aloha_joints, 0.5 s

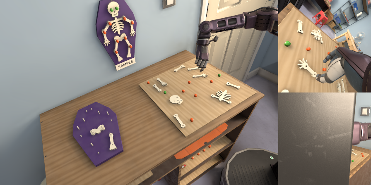R joints 86 77 -94 78 130 -77 -106, 443 -387 77, 22 2 -98, -9 100 0, 25, tips 12 13 105, 13 65 105, 6 37 62, -8 34 55, -18 33 50. Torso joints 607. Base. Camera 629 371 640, 17 -70 -69, -99 -10 -13
[1.499, 1.351, -1.633, 1.357, 2.265, -1.338, -1.857, 0.31, 0.012, 0.013, 0.105, 0.013, 0.065, 0.105, 0.006, 0.037, 0.062, -0.008, 0.034, 0.055, -0.018, 0.033, 0.050, 0.607, 0.000, 0.000, 0.000]

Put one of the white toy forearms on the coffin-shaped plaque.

[1.436, 1.347, -1.644, 1.345, 2.284, -1.293, -1.919, 0.19, 0.012, 0.019, 0.105, 0.013, 0.060, 0.105, 0.006, 0.037, 0.062, -0.008, 0.034, 0.056, -0.018, 0.033, 0.050, 0.607, 0.000, 0.000, 0.000]
